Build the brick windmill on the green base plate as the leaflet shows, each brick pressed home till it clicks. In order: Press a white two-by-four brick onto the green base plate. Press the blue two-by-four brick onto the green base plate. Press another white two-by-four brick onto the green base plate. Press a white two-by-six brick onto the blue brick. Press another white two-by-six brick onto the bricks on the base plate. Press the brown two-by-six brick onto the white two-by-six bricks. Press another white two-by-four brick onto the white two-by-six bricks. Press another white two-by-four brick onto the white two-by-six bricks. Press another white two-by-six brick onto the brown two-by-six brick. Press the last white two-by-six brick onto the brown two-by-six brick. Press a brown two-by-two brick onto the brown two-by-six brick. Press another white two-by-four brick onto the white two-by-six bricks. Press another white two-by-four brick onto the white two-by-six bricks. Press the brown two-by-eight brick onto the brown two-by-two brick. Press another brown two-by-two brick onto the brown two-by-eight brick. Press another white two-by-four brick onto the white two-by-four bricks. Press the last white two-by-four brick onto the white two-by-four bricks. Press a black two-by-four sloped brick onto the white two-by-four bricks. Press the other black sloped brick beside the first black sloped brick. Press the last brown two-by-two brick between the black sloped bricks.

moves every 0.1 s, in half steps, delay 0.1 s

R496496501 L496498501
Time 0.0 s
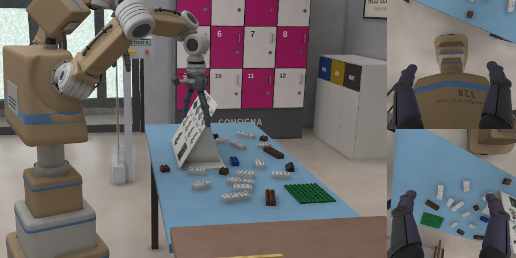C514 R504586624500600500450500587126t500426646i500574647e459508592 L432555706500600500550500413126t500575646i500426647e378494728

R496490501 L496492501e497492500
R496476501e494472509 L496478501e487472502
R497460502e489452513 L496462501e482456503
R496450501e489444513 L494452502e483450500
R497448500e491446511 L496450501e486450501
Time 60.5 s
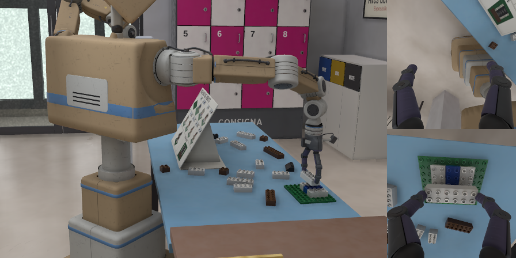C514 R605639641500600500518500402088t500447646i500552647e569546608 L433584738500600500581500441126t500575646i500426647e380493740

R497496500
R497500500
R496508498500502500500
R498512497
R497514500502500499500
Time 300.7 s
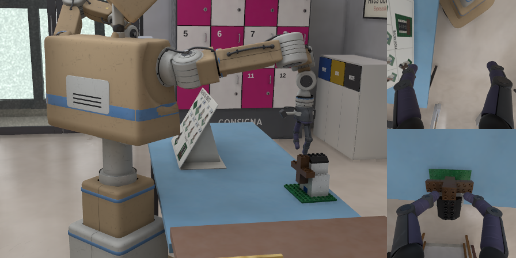C514 R592611643500600500481500598044t500469646i500530647e570527596 L436584727500600500408500460126t500575646i500427647e383498734

R400440519e484446499
R391448520e483450507
R390452523e482452516
R390452523e479452522
R388452520e478456528
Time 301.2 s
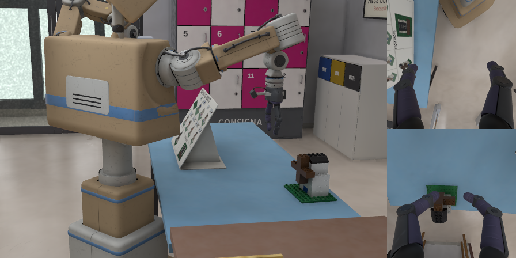C514 R565597649501600500481500598044t500469646i500530647e565513597 L436584727500600500408500460126t500575646i500427647e384498734

R388454520e473454534
R392454522e465446537
R398456520e464452539
R409462517e467464536
R432472512
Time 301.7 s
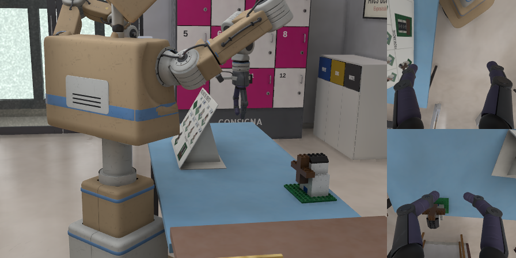C514 R540587654501600500481500598044t500469646i500530647e558502604 L436584727500600500408500460126t500575646i500427647e384498734

R456482507
R477490502
hold
hold
hold
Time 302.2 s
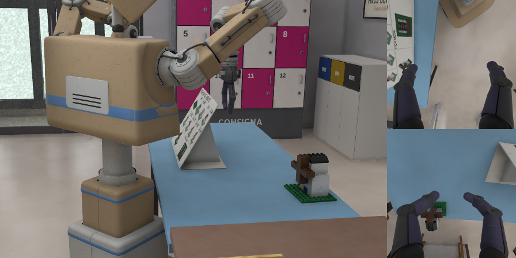C514 R532584656500600500481500598044t500469646i500530647e555498608 L436584727500600500408500460126t500575646i500427647e384498734

hold
hold
R500498497
hold
hold
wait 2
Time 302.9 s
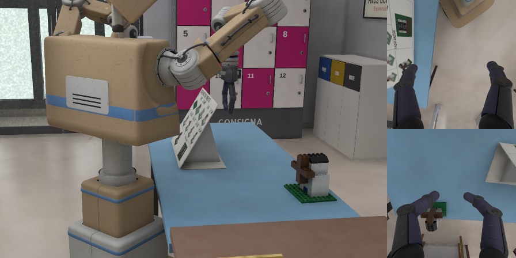C514 R533584656500600500481500598044t500469646i500530647e555499608 L436584727500600500408500460126t500575646i500427647e383498734

hold
hold
hold
hold
hold
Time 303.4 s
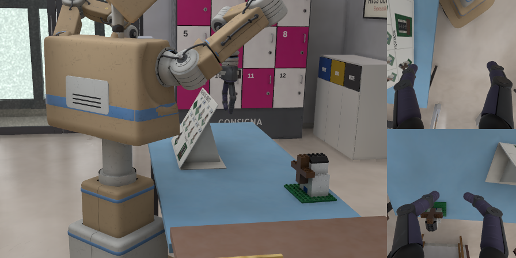C514 R533584656500600500481500598044t500469646i500530647e555499608 L436584727500600500408500460126t500575646i500427647e383498734

done
